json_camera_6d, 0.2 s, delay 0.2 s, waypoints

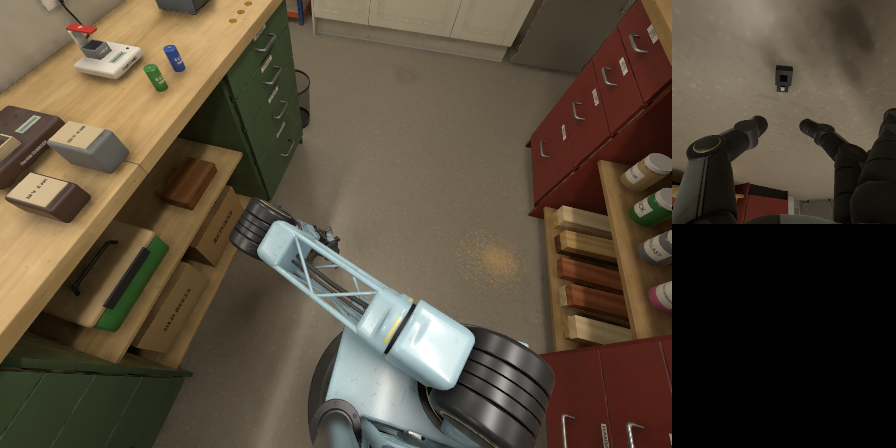R 5 135 1342, 34 28 90, -49 -76 42, 43, tips 0 -35 176, 30 125 157, 0 32 178, -30 125 157. Base. Camera 1381, 0 -49 -87
{"arm": {"position": [0.005, 0.135, 1.342], "rotation": [-0.804, 0.582, 0.118, -0.490, -0.762, 0.424], "gripper": 0.043, "thumb": [0.000, -0.035, 0.176], "index": [0.030, 0.125, 0.157], "middle": [0.000, 0.032, 0.178], "ring": [-0.030, 0.125, 0.157]}, "base": [0.000, 0.000, 0.000]}

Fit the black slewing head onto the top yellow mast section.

{"arm": {"position": [0.005, 0.154, 1.376], "rotation": [-0.804, 0.582, 0.118, -0.490, -0.762, 0.424], "gripper": 0.043, "thumb": [0.000, -0.035, 0.176], "index": [0.030, 0.124, 0.157], "middle": [0.000, 0.032, 0.178], "ring": [-0.030, 0.124, 0.157]}, "base": [0.000, 0.000, 0.000]}
